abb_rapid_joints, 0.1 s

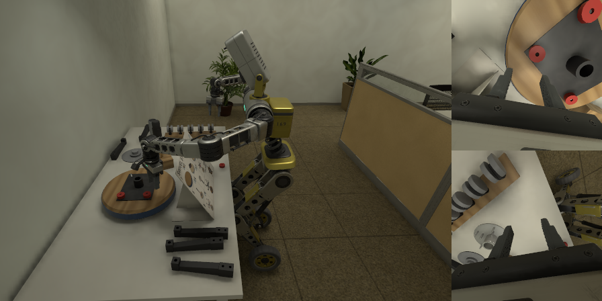R joints 64 100 -61 132 -81 84 139, 285 -353 212, 5 11 -99, -96 26 -2, 52. L joints 91 47 -100 76 91 -78 -110, 540 308 139, 6 0 -100, 66 -75 4, 52. Torso joints 319. Base. Camera 217 1204 839, -1 -86 -51, -100 0 1
T_ROB_R: MoveAbsJ [64.4,100.0,-60.7,132.5,-80.5,84.1,138.7], vmax, fine, tool0;
T_ROB_R: g_MoveTo 52.3;
T_ROB_L: MoveAbsJ [90.7,46.8,-100.2,75.7,91.1,-77.7,-110.0], vmax, fine, tool0;
T_ROB_L: g_MoveTo 51.8;
Set_torso [319.5];
Set_base [0.0,0.0,0.0];

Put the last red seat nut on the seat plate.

T_ROB_R: MoveAbsJ [62.7,89.8,-59.6,136.0,-84.2,87.0,136.4], vmax, fine, tool0;
T_ROB_L: MoveAbsJ [90.7,46.8,-100.2,75.6,91.1,-77.7,-110.1], vmax, fine, tool0;
Set_base [-0.1,0.0,0.0];
